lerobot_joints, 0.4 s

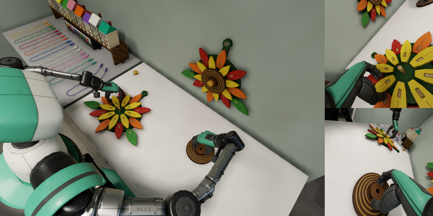R joints 78 49 -69 57 113 -85 -90, 566 -307 23, -1 1 -100, -7 100 1, 44, tips 15 18 124, 23 77 125, 6 78 125, -10 40 63, -21 40 57. L joints 80 82 -85 131 54 -51 42, 449 235 43, -1 1 -100, -95 30 1, 41, tips 15 -16 125, 24 -72 126, 7 -72 126, -10 -43 57, -22 -41 51. Torso joints 205. Base. Camera 163 -450 855, 43 44 -79, 71 -70 0
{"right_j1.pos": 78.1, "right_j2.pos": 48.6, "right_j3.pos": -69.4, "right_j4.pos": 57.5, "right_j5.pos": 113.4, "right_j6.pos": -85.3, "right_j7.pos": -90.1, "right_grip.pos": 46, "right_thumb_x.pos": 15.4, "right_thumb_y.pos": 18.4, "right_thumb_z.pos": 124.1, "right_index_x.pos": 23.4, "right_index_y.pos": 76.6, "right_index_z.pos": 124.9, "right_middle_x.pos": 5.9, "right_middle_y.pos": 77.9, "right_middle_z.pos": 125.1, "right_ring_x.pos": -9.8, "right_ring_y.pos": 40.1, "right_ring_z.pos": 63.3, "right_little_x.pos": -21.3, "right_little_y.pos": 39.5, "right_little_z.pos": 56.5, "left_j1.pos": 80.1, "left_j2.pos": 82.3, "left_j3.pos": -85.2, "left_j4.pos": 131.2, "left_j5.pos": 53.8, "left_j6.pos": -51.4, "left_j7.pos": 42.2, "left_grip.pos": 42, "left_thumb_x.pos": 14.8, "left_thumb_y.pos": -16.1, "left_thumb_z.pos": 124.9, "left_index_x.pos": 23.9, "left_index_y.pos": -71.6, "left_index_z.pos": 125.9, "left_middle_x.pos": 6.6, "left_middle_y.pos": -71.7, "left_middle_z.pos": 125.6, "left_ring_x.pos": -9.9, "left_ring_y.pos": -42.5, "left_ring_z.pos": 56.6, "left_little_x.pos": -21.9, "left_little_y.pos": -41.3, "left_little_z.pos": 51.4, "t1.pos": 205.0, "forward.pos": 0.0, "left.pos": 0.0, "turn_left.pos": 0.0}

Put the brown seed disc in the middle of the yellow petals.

{"right_j1.pos": 78.6, "right_j2.pos": 49.0, "right_j3.pos": -69.1, "right_j4.pos": 58.3, "right_j5.pos": 113.4, "right_j6.pos": -85.6, "right_j7.pos": -89.3, "right_grip.pos": 30, "right_thumb_x.pos": 15.3, "right_thumb_y.pos": 29.4, "right_thumb_z.pos": 122.2, "right_index_x.pos": 23.5, "right_index_y.pos": 70.8, "right_index_z.pos": 124.8, "right_middle_x.pos": 5.9, "right_middle_y.pos": 69.9, "right_middle_z.pos": 124.1, "right_ring_x.pos": -9.7, "right_ring_y.pos": 40.0, "right_ring_z.pos": 58.7, "right_little_x.pos": -20.8, "right_little_y.pos": 39.8, "right_little_z.pos": 53.5, "left_j1.pos": 80.5, "left_j2.pos": 82.4, "left_j3.pos": -84.7, "left_j4.pos": 131.4, "left_j5.pos": 54.6, "left_j6.pos": -52.0, "left_j7.pos": 41.8, "left_grip.pos": 47, "left_thumb_x.pos": 14.8, "left_thumb_y.pos": -16.7, "left_thumb_z.pos": 124.9, "left_index_x.pos": 23.9, "left_index_y.pos": -76.3, "left_index_z.pos": 125.9, "left_middle_x.pos": 6.6, "left_middle_y.pos": -76.6, "left_middle_z.pos": 125.5, "left_ring_x.pos": -9.9, "left_ring_y.pos": -40.5, "left_ring_z.pos": 63.6, "left_little_x.pos": -21.8, "left_little_y.pos": -40.1, "left_little_z.pos": 57.5, "t1.pos": 205.0, "forward.pos": 0.0, "left.pos": 0.0, "turn_left.pos": 0.0}
